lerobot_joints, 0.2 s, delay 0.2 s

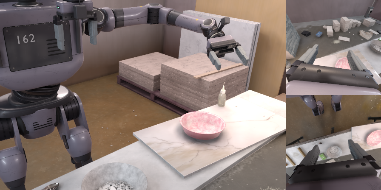R joints 123 -1 -85 81 -58 98 -94, 337 53 1154, 0 0 -100, 0 100 0, 94. L joints 40 92 -44 81 -35 35 -68, 523 555 1048, 86 -31 -40, -38 -92 -13, 94. Torso joints 365. Camera 1188 -315 1404, -74 53 -42, 58 81 1
{"right_j1.pos": 123.2, "right_j2.pos": -0.6, "right_j3.pos": -85.2, "right_j4.pos": 81.0, "right_j5.pos": -57.6, "right_j6.pos": 98.4, "right_j7.pos": -94.4, "right_grip.pos": 100, "left_j1.pos": 39.6, "left_j2.pos": 92.0, "left_j3.pos": -44.0, "left_j4.pos": 81.4, "left_j5.pos": -35.2, "left_j6.pos": 34.5, "left_j7.pos": -68.0, "left_grip.pos": 100, "t1.pos": 365.4}

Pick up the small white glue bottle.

{"right_j1.pos": 122.9, "right_j2.pos": -0.5, "right_j3.pos": -85.5, "right_j4.pos": 81.6, "right_j5.pos": -57.8, "right_j6.pos": 98.0, "right_j7.pos": -94.2, "right_grip.pos": 100, "left_j1.pos": 46.4, "left_j2.pos": 85.9, "left_j3.pos": -46.1, "left_j4.pos": 72.5, "left_j5.pos": -62.1, "left_j6.pos": 60.4, "left_j7.pos": -92.9, "left_grip.pos": 100, "t1.pos": 369.0}
